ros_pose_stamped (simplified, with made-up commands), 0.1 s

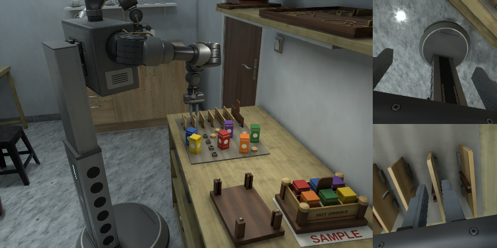R 508 -75 99, 0 0 -100, -89 45 0, 20. L 338 189 421, 0 0 -100, 0 -100 0, 110. Base. Camera -393 -1201 770, 53 71 -46, 79 -61 -2
right_pose: {position: {x: 0.5080, y: -0.0753, z: 0.0994}, orientation: {x: -0.525, y: 0.851, z: 0.001, w: 0.000}}
right_gripper: {position: 0.0204}
left_pose: {position: {x: 0.3380, y: 0.1895, z: 0.4207}, orientation: {x: 1.000, y: 0.001, z: 0.000, w: 0.000}}
left_gripper: {position: 0.1100}
base: {forward: 0.0000, left: 0.0000, turn_left: 0.000}

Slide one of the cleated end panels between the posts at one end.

right_pose: {position: {x: 0.5079, y: -0.0761, z: 0.0932}, orientation: {x: -0.525, y: 0.851, z: 0.001, w: 0.000}}
left_pose: {position: {x: 0.3378, y: 0.1890, z: 0.4208}, orientation: {x: 1.000, y: 0.001, z: 0.000, w: 0.000}}
